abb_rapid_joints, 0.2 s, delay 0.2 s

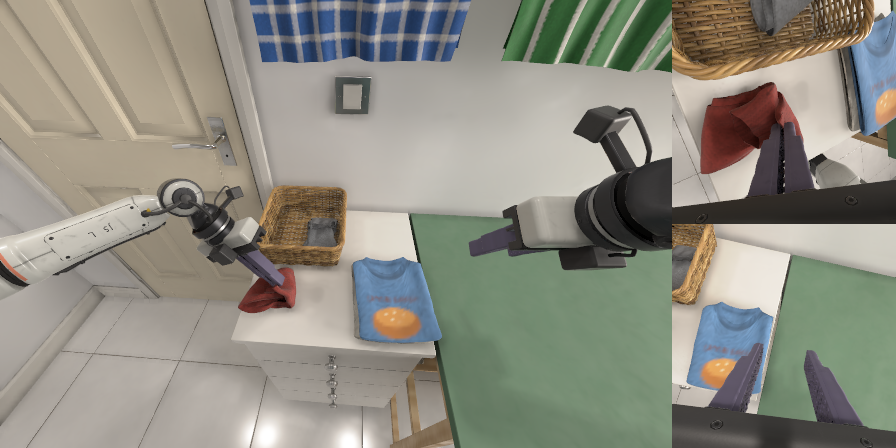R joints 91 72 -73 143 -103 90 69, 401 -255 1042, 50 0 -87, 0 -100 0, 51. L joints 64 48 -74 95 -83 71 31, 458 135 860, -7 -49 -87, -13 -86 49, 3. Torso joints 373. Base. Head 0 45. Camera 151 0 1344, 71 0 -71, 0 -100 0
T_ROB_R: MoveAbsJ [91.5,71.9,-73.1,142.7,-103.3,90.4,69.5], vmax, fine, tool0;
T_ROB_R: g_MoveTo 50.6;
T_ROB_L: MoveAbsJ [63.5,48.0,-73.7,95.0,-82.9,70.9,31.4], vmax, fine, tool0;
T_ROB_L: g_MoveTo 2.8;
Set_torso [372.7];
Set_base [0.0,0.0,0.0];
Set_head [-0.1,44.9];

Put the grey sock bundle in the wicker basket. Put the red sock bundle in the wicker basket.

T_ROB_L: MoveAbsJ [59.0,49.7,-72.0,92.2,-78.9,66.6,26.0], vmax, fine, tool0;
T_ROB_L: g_MoveTo 2.0;
Set_base [-0.2,0.0,0.0];
Set_head [-0.2,44.7];
